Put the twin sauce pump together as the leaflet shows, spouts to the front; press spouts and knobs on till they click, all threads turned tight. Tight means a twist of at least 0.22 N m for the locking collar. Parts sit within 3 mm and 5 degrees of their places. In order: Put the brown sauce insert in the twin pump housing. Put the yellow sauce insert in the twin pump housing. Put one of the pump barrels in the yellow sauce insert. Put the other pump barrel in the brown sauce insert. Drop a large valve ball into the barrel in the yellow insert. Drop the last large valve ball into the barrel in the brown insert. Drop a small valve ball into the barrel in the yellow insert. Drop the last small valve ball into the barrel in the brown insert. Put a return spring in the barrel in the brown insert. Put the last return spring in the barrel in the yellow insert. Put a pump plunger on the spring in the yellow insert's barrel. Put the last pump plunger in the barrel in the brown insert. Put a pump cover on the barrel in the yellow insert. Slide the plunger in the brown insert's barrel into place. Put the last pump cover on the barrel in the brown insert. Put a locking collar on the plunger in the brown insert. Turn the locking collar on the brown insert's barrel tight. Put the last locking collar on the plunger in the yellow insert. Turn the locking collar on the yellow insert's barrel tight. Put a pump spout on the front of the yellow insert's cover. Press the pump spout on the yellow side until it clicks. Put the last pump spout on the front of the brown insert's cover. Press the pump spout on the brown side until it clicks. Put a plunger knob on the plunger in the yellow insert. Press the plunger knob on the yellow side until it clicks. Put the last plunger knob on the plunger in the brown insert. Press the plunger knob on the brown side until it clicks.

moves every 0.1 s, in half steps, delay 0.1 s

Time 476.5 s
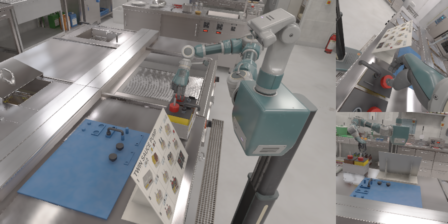C535 R528663526500600500470500405024t515527624i524567625m507566625r490540566l478539559e612597546

R383492517500498500500
R383498509
R384502499
R387506491
R389510485500498500500
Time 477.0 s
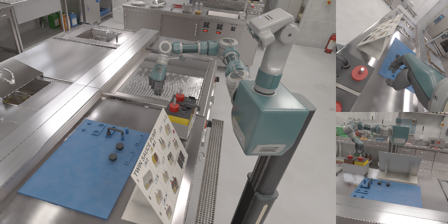C535 R498662529500600500471500404024t515527624i524567625m507566625r490540566l478539559e585607553

R391514478
R392518471
R396522461
R402528455e400534465
R407534449501498501500
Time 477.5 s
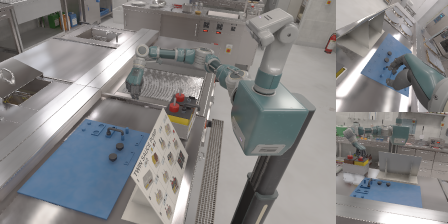C535 R470666523501600499472500404024t515527624i524567625m507566625r490540566l478539559e556621549

R411540445
R418550440
R425558439
R437570444
R450580451500498503500
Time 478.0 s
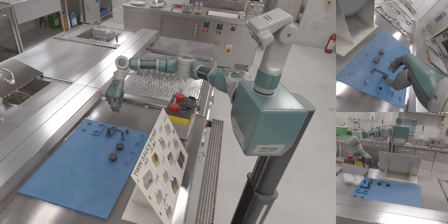C535 R448679509501600500473500404024t515527624i524567625m507566625r490540566l478539559e533629537

R468580464
R485568478
R497546492
R503520497501500501500
R503504497
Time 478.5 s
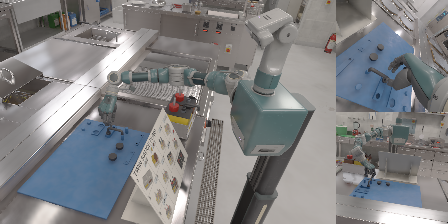C535 R441695503500600499474500404024t515527624i524567625m507566625r490540566l478539559e525637527

hold
hold
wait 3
R504496499
R507496498
Re497494500
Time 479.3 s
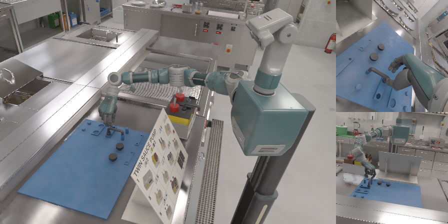C535 R441695503500600500474500404024t515527624i524567625m507566625r490540566l478539559e525637527

hold
R503498497
hold
R503504497
R503516497
R503528497
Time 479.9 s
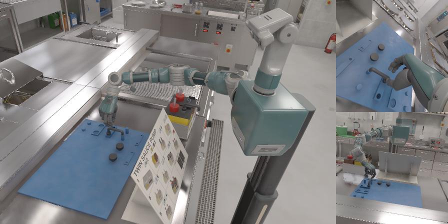C535 R441696503500600500474500404024t515527624i524567625m507566625r490540566l478539559e525636528

R503530497501500501500
R503526500
R504522499
R504516499
R503506497
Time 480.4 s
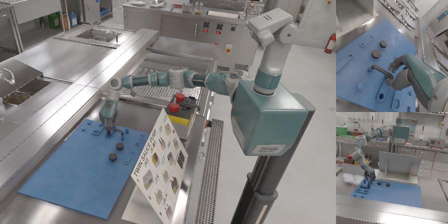C535 R441703503500600500474500404024t515527624i524567625m507566625r490540566l478539559e524639526

hold
hold
Rt500506500i500495500m500495500
hold
Ri500494500m500495500
Rt500505500i500494500m500495500
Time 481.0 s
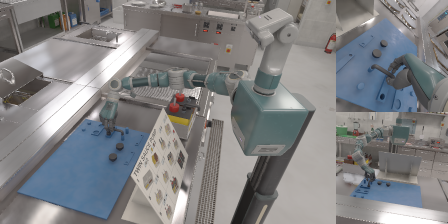C535 R441704503500600500474500404017t515531625i524563626m507563625r490540566l478539559e524640526

Rt500505500i500494500m500495500
Rt500503500m500494500
Rt501507497i499497498m499497498r500500499
Rt502515494i498494497m499495496r500500497l501501498
Rt503522491i498491496m499492495
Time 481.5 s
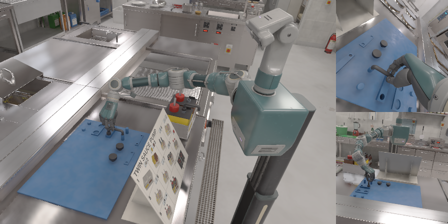C535 R441704503499600500474500404010t515533625i524558626m507558626r490540566l478539559e524640526

Rt502520493r500500497l501501497
Rr500500497
Rt502518493r500500497l500500498
Rr500500497l500500498
hold
